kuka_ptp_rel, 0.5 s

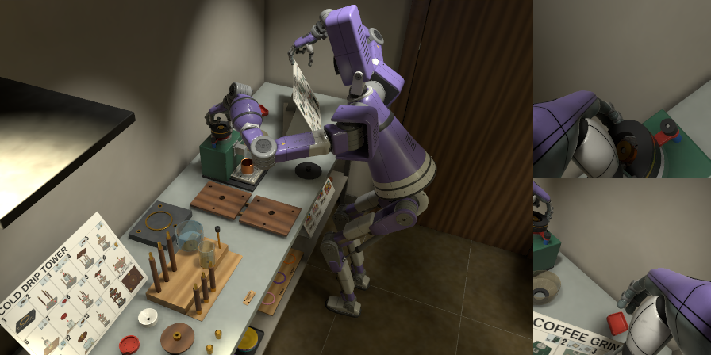R joints 150 73 -77 124 95 -92 44, 422 -250 384, 0 0 -100, 99 15 0, 61, tips 15 9 125, 24 84 125, 7 85 126, -10 41 66. L joints 109 39 -63 96 55 -85 46, 622 151 231, 0 1 -100, -100 6 0, 76, tips 16 -2 125, 24 -92 126, 6 -93 125, -10 -40 63. Torso joints 368. Base. Camera -195 1593 1313, 30 -71 -64, -92 -39 1

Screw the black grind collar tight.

R: GRIP(60.8)
L: PTP_REL {A1 -0.02, A2 -4.73, A3 7.06, A4 -25.60, A5 35.43, A6 0.21, A7 -77.94}
L: GRIP(60.9)
L: SET_thumb({thumb_x -1.4, thumb_y 2.0, thumb_z -0.9})
L: SET_index({index_x 0.3, index_y -0.4, index_z -0.9})
L: SET_middle({middle_x 0.1, middle_y -0.3, middle_z -0.8})
L: SET_ring({ring_x 0.0, ring_y -1.1, ring_z -4.9})
